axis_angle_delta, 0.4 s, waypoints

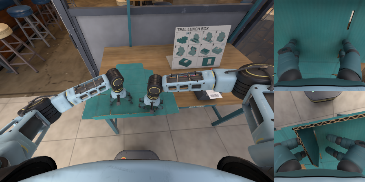R 396 -81 800, -1 0 -100, 11 99 0, 31, tips 19 -24 109, 19 23 109, -19 23 109, -19 -24 109. L 447 102 795, 1 0 -100, -10 100 0, 112, tips 19 66 131, 19 -66 131, -19 -66 131, -19 66 131. Base. Head 0 54. Camera 125 -1 1355, 58 0 -81, 0 -100 0

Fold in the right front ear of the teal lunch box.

right position: -0.1 3.5 -0.1; rotation: -0.07 0.66 0.75 6.2; gripper: 2.9; thumb: 0.0 0.2 0.0; index: 0.0 0.0 0.0; middle: 0.0 0.0 0.0; ring: 0.0 0.1 0.0
left position: -0.2 0.1 -0.8; rotation: -0.64 0.76 -0.07 0.4; gripper: 10.1; thumb: 0.1 -0.4 0.2; index: 0.0 0.6 0.2; middle: 0.0 0.3 0.1; ring: 0.0 -0.3 0.1
base: 0.0 0.0 0.0
